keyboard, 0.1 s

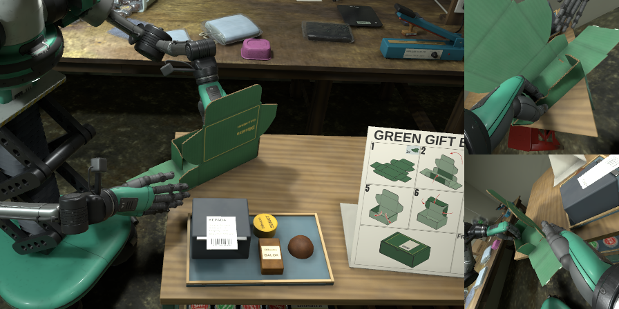R -159 742 809, -2 25 97, 96 28 -5, 30, tips 56 104 74, 27 144 97, 5 154 102, -18 145 98, -39 120 88. L -15 780 1026, -2 100 4, -47 -5 88, 0, tips 16 -40 123, 19 -53 125, 5 -51 124, -12 -48 121, -28 -49 109. Base. Camera 1639, 4 64 77, 100 -6 0

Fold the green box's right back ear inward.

R> w12 e1 x1
